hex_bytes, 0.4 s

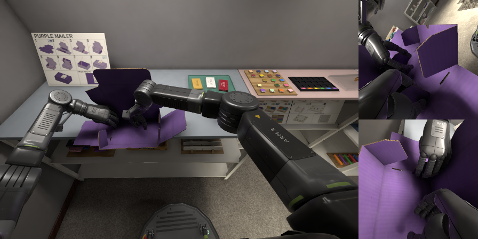R -180 523 383, 16 98 -14, -87 20 45, 35, tips 15 22 125, 21 72 125, 4 72 125, -13 73 122, -27 75 109. L -327 540 407, 20 95 24, -98 17 14, 0, tips 20 -46 122, 24 -58 126, 3 -54 125, -12 -52 121, -26 -50 109. Base. Head -5 47. Camera 1339, 1 77 63, 100 -1 0

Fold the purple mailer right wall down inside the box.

7E0829914801809808A258008008008008008008008008008008008008008008007FA7FB7FD800800800FFF800800800800800800800800800800800800800800800800800800800800
